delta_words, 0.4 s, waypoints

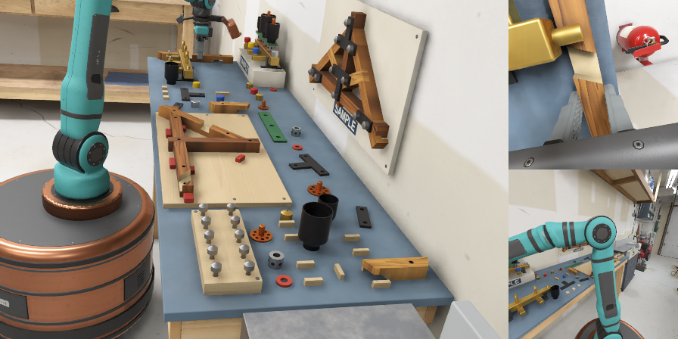R -168 533 2098, 0 100 0, -21 0 98, 27. Base. Camera 560, 5 44 90, 99 -10 0

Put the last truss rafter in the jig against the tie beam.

R left 3 up 1 away 17 tipaway 0 close 27
